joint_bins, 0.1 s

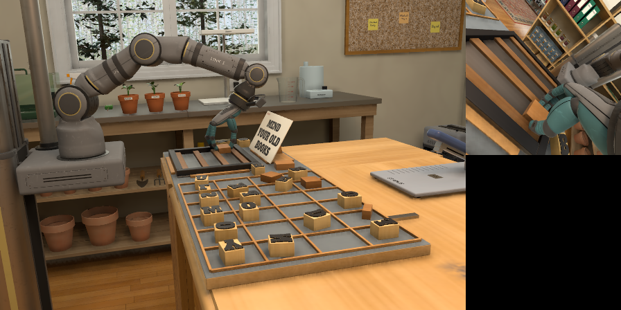R joints 15 51 -4 61 -7 104 163, 456 -164 43, 1 1 -100, -100 3 0, 29, tips 13 19 104, 18 60 106, 3 61 105. Torso joints 533. Base. Camera 222 -1319 297, 21 95 -23, 97 -23 -4

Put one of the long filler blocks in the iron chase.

128 128 128 128 128 128 128 47 128 126 129 127 129 129 128 129 128 128 128 128 128
